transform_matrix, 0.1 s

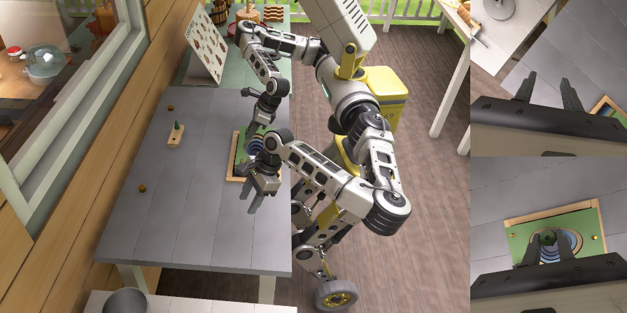R 349 -35 119, 41 -7 -91, -19 -98 0, 28. L 396 332 169, 36 11 -93, 30 -95 0, 45. Base. Camera 480 1007 956, -5 -74 -67, -100 9 -2
right matrix: 0.891 -0.186 0.414 0.349 -0.171 -0.982 -0.075 -0.035 0.421 -0.004 -0.907 0.119; gripper: 0.028
left matrix: 0.883 0.300 0.360 0.396 0.278 -0.954 0.111 0.332 0.377 0.002 -0.926 0.169; gripper: 0.045
base: 0.000 0.000 0.000

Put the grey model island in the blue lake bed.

right matrix: 0.892 -0.186 0.411 0.323 -0.170 -0.983 -0.075 -0.024 0.418 -0.003 -0.908 0.108; gripper: 0.018
left matrix: 0.883 0.300 0.361 0.396 0.278 -0.954 0.111 0.332 0.377 0.002 -0.926 0.170
